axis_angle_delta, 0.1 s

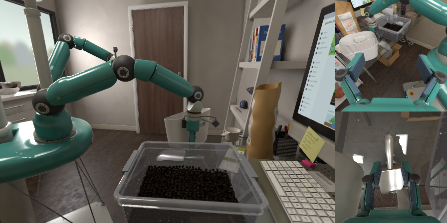R 541 -498 76, -5 0 -100, -71 -71 4, 40. L 445 39 408, -10 -96 -27, -99 13 -8, 96. Camera 73 -1009 427, 54 80 -26, 83 -56 -2

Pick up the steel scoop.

right position: -0.4 0.4 -2.8; rotation: 0.06 0.18 -0.98 0.5
left position: 0.0 0.0 0.0
